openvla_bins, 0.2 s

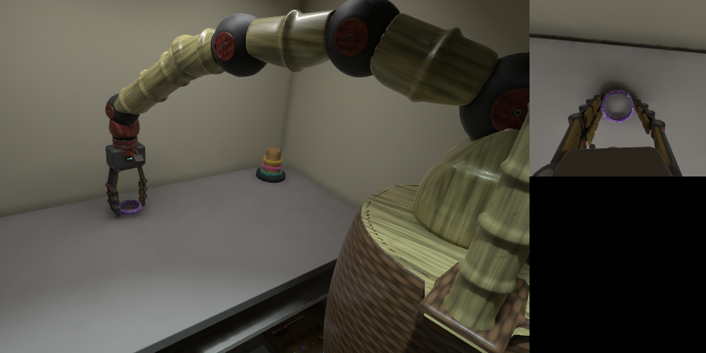R -396 77 1008, -11 90 42, 71 -22 67, 66. Base. Camera 1432, 11 -90 -43

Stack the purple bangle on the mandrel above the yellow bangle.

157 110 144 128 128 128 113 128 128 128
